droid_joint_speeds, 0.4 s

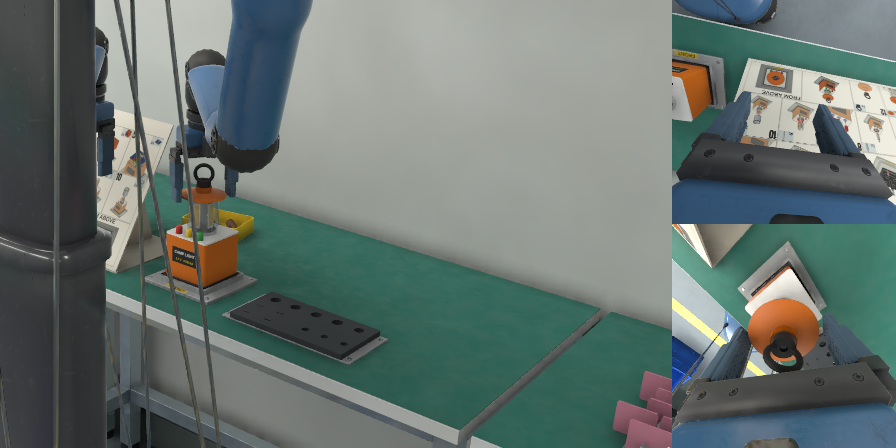R joints -50 20 83 0 -102 168, 390 150 180, 1 1 -100, 88 -48 0, 94. L joints 33 -8 120 0 -112 -35, 328 379 196, 0 0 -100, 3 100 0, 80. Torso joints 832. Base. Camera -966 -957 765, 80 49 -34, 54 -84 7

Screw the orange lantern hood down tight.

[0.00, 0.00, -0.01, 0.00, 0.00, -1.85, 0.00, 0.00, 0.00, 0.00, 0.00, 0.00, 0.00, 0.15, 0.000, 0.000, 0.000, 0.000]
